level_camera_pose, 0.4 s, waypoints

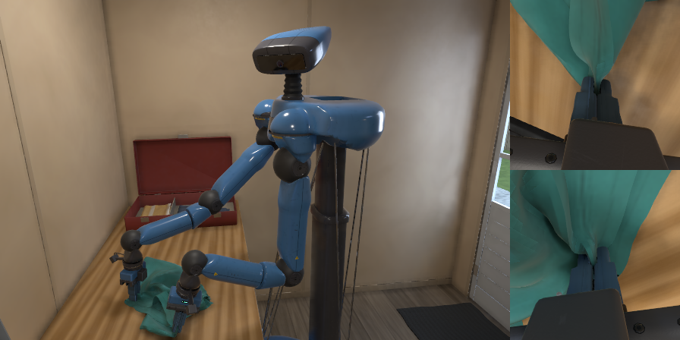R -456 768 1054, -7 100 -1, -22 -3 -98, 6. L -253 736 858, -30 95 -3, 94 30 14, 5. Base. Camera 785, -1 27 96, 100 2 0
R386692513493600499478497402006 L437684465470595497594530514005 B500500500

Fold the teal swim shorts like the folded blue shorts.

R386686514493600499478498402006 L437677464471596496595530514000
